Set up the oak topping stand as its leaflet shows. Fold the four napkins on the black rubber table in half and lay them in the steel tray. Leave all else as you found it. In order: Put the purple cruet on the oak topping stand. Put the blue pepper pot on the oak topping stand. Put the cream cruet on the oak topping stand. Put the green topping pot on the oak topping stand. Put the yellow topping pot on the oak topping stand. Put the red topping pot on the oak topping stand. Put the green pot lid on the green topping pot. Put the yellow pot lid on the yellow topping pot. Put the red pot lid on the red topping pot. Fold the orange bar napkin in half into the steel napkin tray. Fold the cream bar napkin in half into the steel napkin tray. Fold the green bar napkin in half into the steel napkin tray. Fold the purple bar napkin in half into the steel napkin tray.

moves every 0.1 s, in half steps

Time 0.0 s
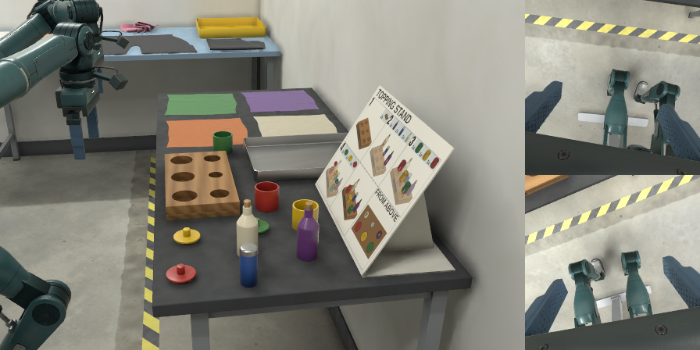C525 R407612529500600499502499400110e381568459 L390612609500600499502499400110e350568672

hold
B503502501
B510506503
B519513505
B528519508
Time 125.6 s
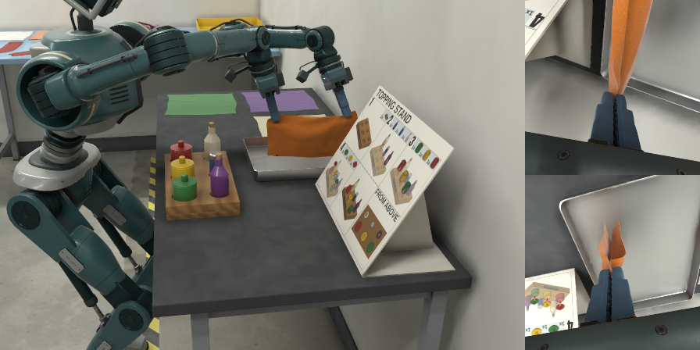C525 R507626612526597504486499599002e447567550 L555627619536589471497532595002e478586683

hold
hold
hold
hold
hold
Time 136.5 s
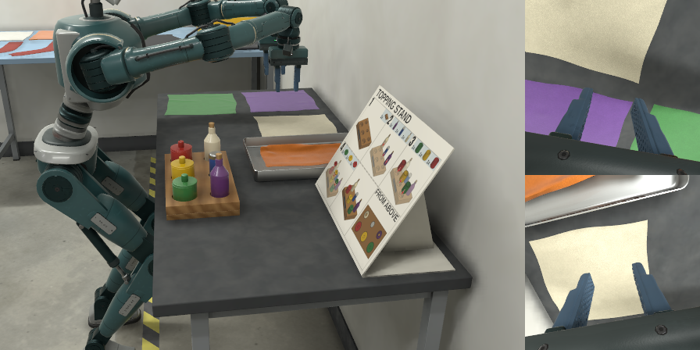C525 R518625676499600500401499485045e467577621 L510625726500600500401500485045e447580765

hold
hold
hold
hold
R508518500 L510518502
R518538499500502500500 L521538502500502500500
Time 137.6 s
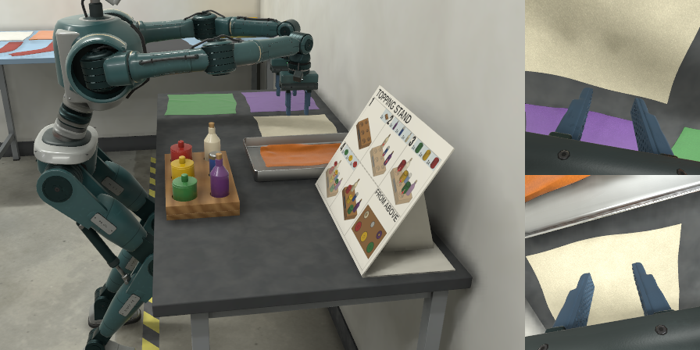C525 R527646676499600500401499488045e469589628 L521646727499600500401499489045e452592753

R518584499501504499500 L524586502499504499500
R511568500 L513570499
R504544502499502499500 L506546500501502499500
R501520499 L501522499
R500506500
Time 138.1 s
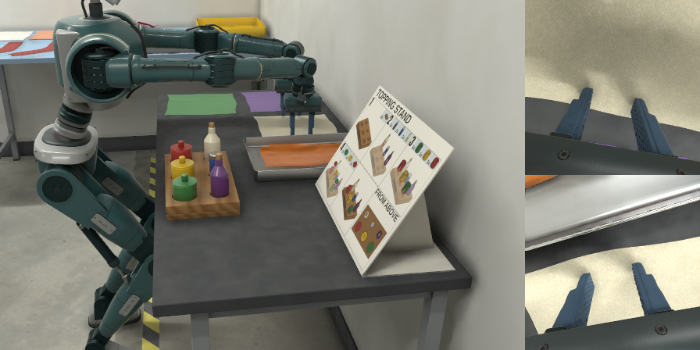C525 R529662676500600500400500491045e470597631 L525661727500600500400500491045e453600746

L500500500
hold
hold
R500502500 L500502500
R500504500 L500506500
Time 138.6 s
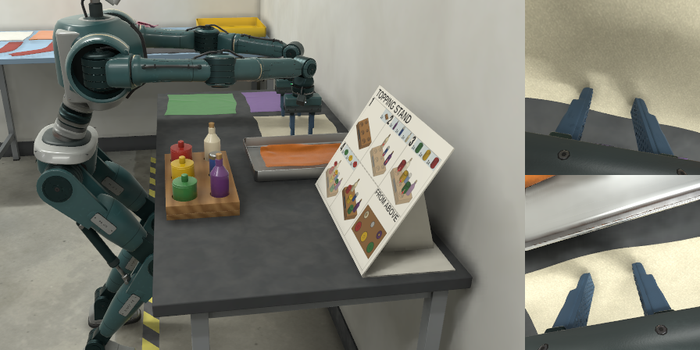C525 R529662676500600500400500491045e469597631 L525662727500600500400500491045e453600746

R500508500 L500508500
R500508500 L500508500
R500506500 L500506500
R500506500 L500506500
R500506500 L500506500
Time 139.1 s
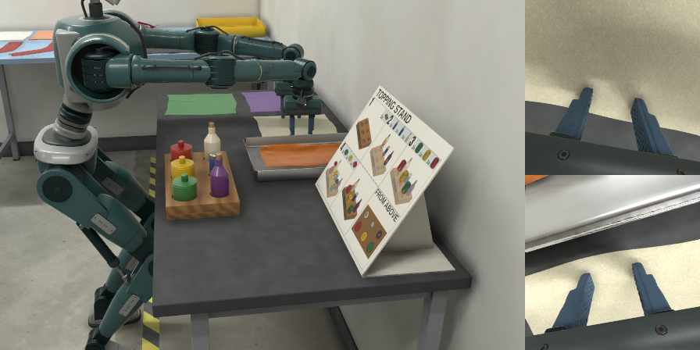C525 R529664676500600500400500491045e469598632 L525663727500600500400500491045e453601746

R500506500 L500508500
R500508500
hold
hold
R500508500500500500494 L500508500499500501494
hold
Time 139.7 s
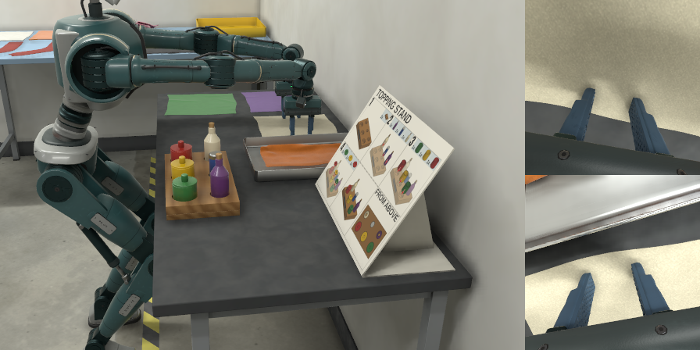C525 R529664676500600499400500491040e469598632 L525663727501600500400501491039e453602746

hold
L497508500
R503508500500500500494 L497508500500500503494
hold
hold
L497510500
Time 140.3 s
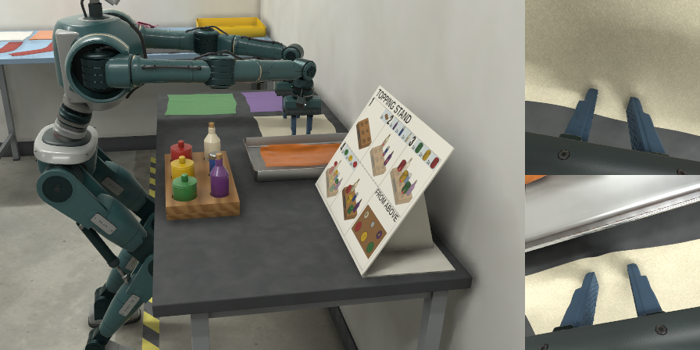C525 R529664676500600499400500491035e469598632 L525663727501600500400501491034e453602746

R501508499501500499494 L497510500500500503494
hold
hold
hold
R503508500500500500494 L494508500500500503494
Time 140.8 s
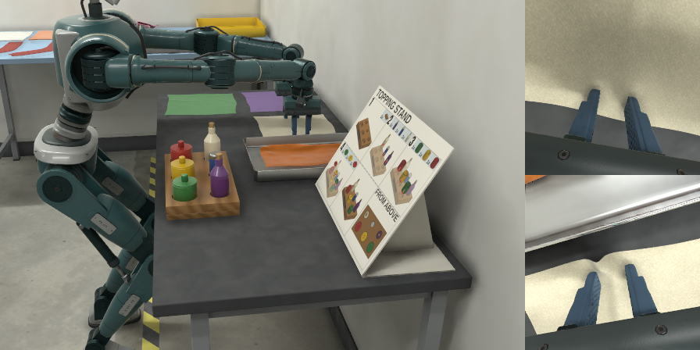C525 R529664676500600500400500491030e469598631 L525663727501600500400501491029e453602745

hold
L497508500
hold
R503508500500500500494 L497510500500500503495
hold
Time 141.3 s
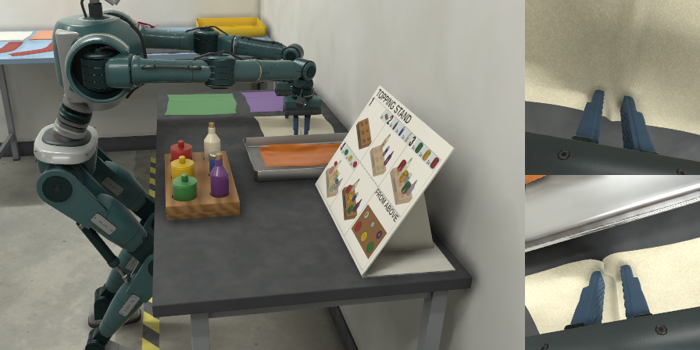C525 R529664676500600500400500491019e469598632 L525663727501600501400501491020e453602746

hold
hold
R501508499500500500494 L497508500499500501493
hold
hold
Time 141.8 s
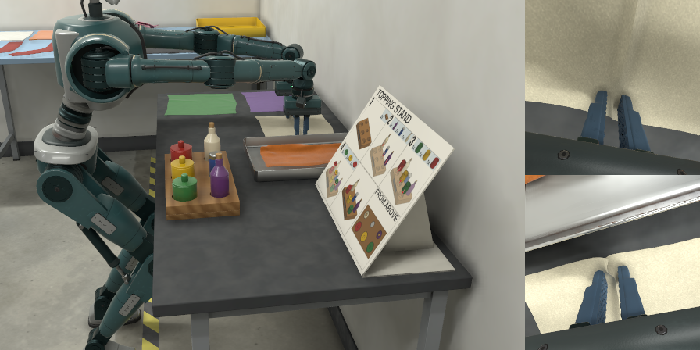C525 R529664676500600499400500491015e469598632 L525663727501600500400501491014e453602746

L499510501
R501508499500500500494 L499510501500500503494
hold
L497508500
hold
L497510500
hold
hold
R501510499 L497508500
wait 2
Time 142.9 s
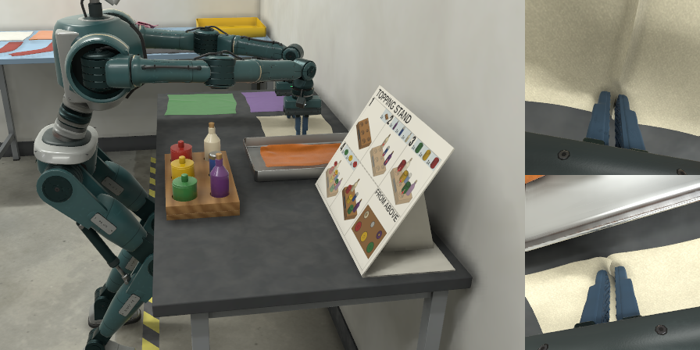C525 R529664676500600500400500491008e469598632 L525663727501600500400501491008e453602746

R501508499 L497510500
hold
hold
hold
hold
L497508500
R501510499
hold
R501508499 L497510500
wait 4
R501510499
L497508500
R501508499
L497510500
hold
hold
hold
R501510499
hold
L497508500
R501508499
L499510501
hold
L497510500500500503495
hold
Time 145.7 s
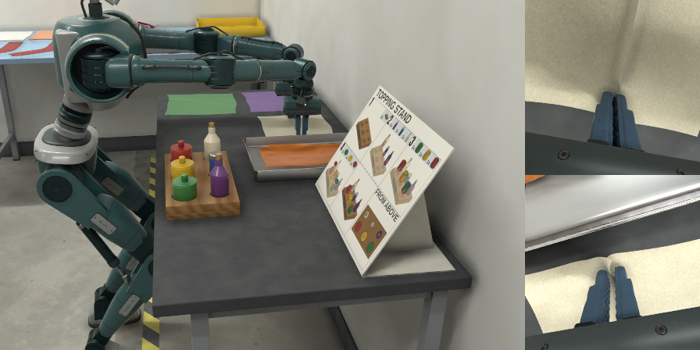C525 R529664676500600500400500491008e469598632 L525663727501600500400501491002e453602746

R501510499
hold
R501508499
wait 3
L496508501
R501510499
L499510501
R501508499
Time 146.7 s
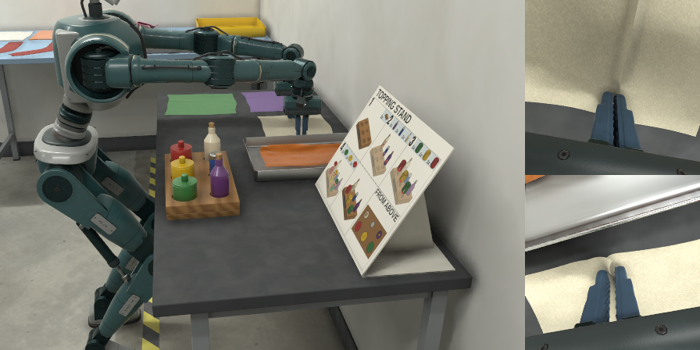C525 R529664676500600500400500491008e469598632 L525663727501600500400501491002e453602745

hold
hold
hold
R501510499 L499508501
hold
R501508499
L499510501
hold
hold
R501510499
hold
hold
R501508499
hold
R501506499
hold
R501506499500500500495
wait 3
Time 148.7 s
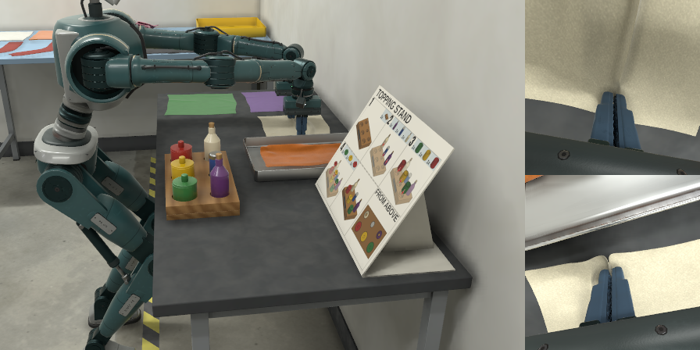C525 R529664676500600500400500491002e469598632 L525663727501600500400501491002e453602745

hold
hold
R500496497 L496500501
R496486496 L493488501
R490466495500502500500 L487468501
R486448497 L486450499
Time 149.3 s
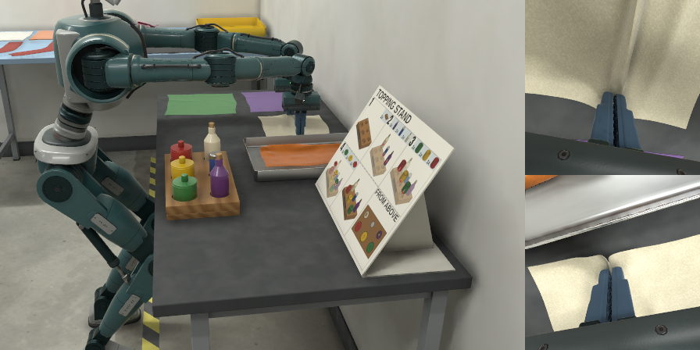C525 R528660676500600500400500491002e470596629 L524660726500600500400500491002e452600749

R483438496 L484438501
R482432495 L482430501
R479428495 L480426499
R480428493 L480426499
R482432495 L483432499e492458515
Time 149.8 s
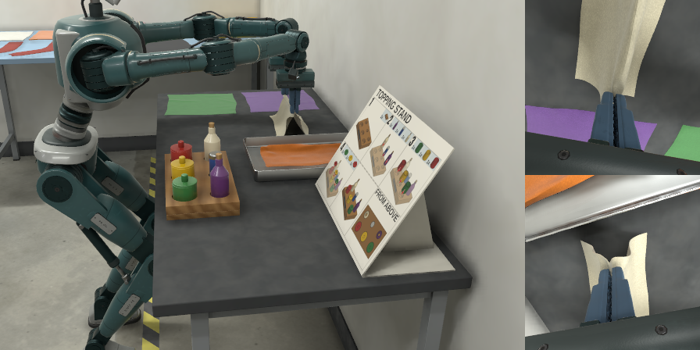C525 R523640675501600500400501492002e469586622 L519641725500600500400500491002e451592757

R485440495 L484440501e492462512
R489454497 L487452501
R493466498500502500500 L493466501500502500500
R496480498500504500500 L498480504
R497488500500504500500 L504488504503504500500
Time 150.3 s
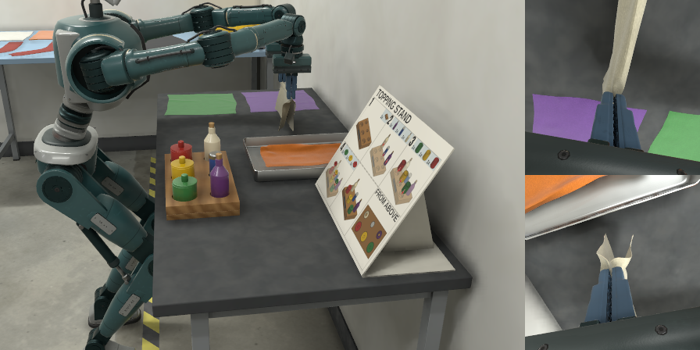C525 R521631675500600501400501493002e468581620 L517631726500600499400500492002e450585759

R494492503501508501500 L508492506504508499500
R490492504501512501500 L511492509504512496500
R487492507503516500500 L515492511506516495500
R485494511503518500500 L519494512506518495500
R484496512504522502500 L522494512507522493500
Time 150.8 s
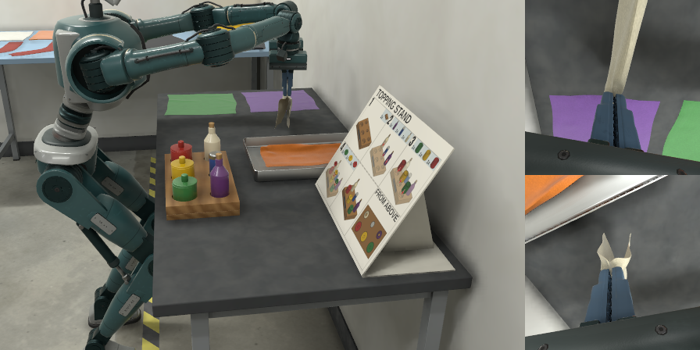C525 R518629677500600503400500506002e468579619 L520629728504600504400504506002e450584756

R481496515506524500500 L523494514507524490500
R478494517506526500500 L525494512506526489500
R478494520506528500500 L528496513506528489500
R478494523507530499500 L529496511506530489500
R476496524507532499500 L531496510508532488500
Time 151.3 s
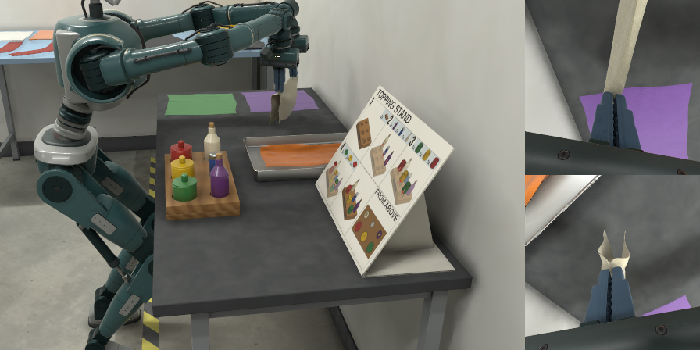C525 R512627682503600509405500531002e467578616 L528627731515599507406512532002e450583755

R475496529507534499500 L529496508506534486500
R476496530506534497500 L529496508506534486500
R476496533506534497500 L529498506503534486500
R476496533506534497500 L530498503503534486500
R480496535506532497500 L528498504503534486500
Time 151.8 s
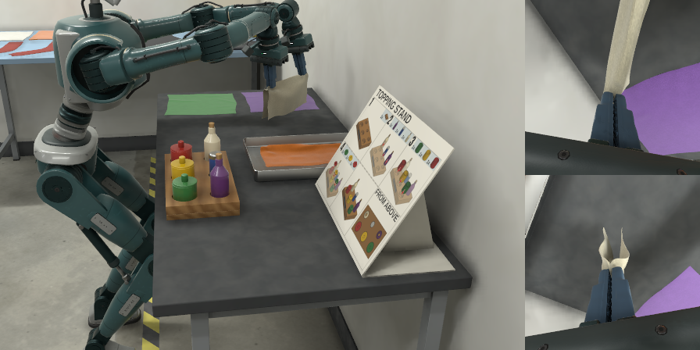C525 R506626691509599513419500559002e467576616 L535626732529596504423520561002e450584756

R480498535506532497500 L527496503501534486500e495496515
R481498536504532496500 L524496500501532486500e496500517
R483498535504530496500 L521496500501532486500e495502518
R484500533504528496500 L518500499499530487500e501508516
R486500532504524496500 L517498498498526489500
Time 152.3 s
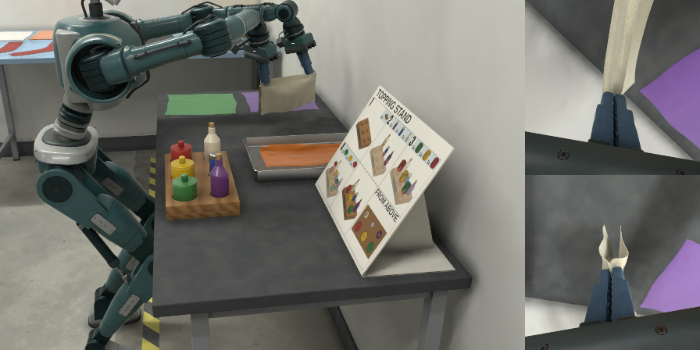C525 R502625700517597514438500578002e466574621 L541626731539592494447528580002e449585760

R487498531503522497500 L516498496499524490500
R489498526503520497500 L513500496499522490500
R492500524501518499500 L511500498499518493500
R493500520501514499500 L509498498497514494500
R495500513501510499500 L506498497499510496500
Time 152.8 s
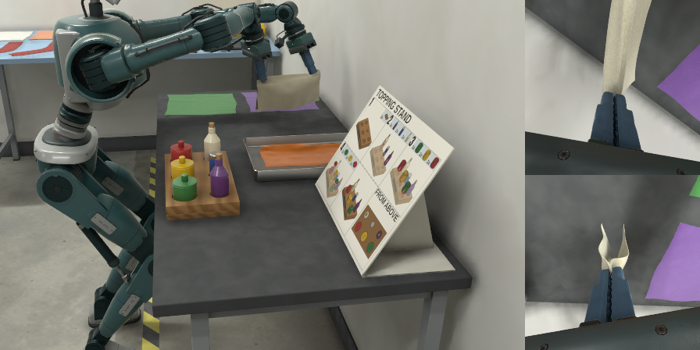C525 R500625706522597513451499587002e466572626 L543625731543589486463531587002e449587761

R495500507 L504500499499506496500
R496502504500502500500
hold
L500500500500500500500
hold
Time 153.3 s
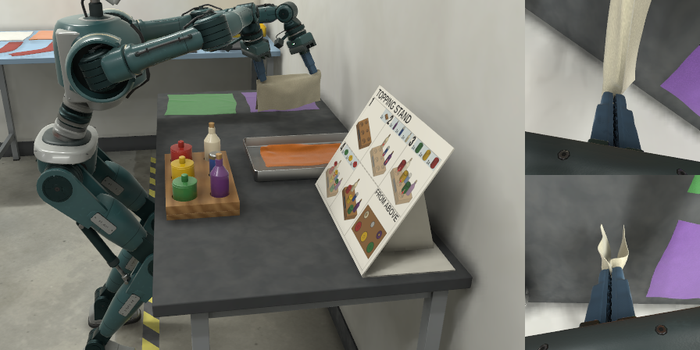C525 R500625706523596513453499588002e466571627 L544625730544588485466532588002e449587762

hold
hold
B500497497
B501492493
B502486488
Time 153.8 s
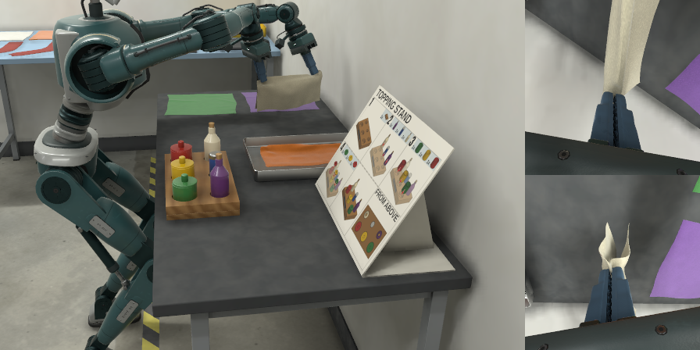C525 R501625703523596512454500589002e466571625 L545625726544588484467532589002e450587760

R499500499 B503481483
B503477478
B503473474
L501500499 B504469471
B504466468
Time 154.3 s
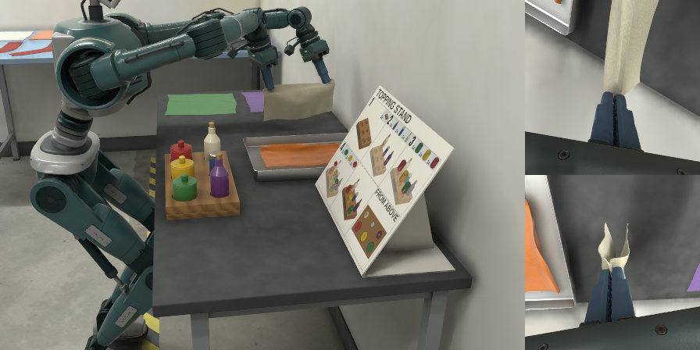C525 R506625677524596510462499593002e464571604 L552625696542589480475532591002e460587740

B504464467
B504463466
B505463466
B505464466
B504465468
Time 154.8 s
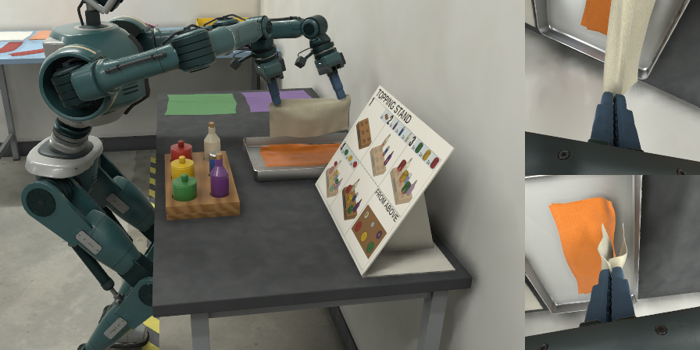C525 R509625640525596507475499597002e458571574 L557625654539589475487532594002e471587709

B503468470
B503471473
B503475476
B503479480
B502484485
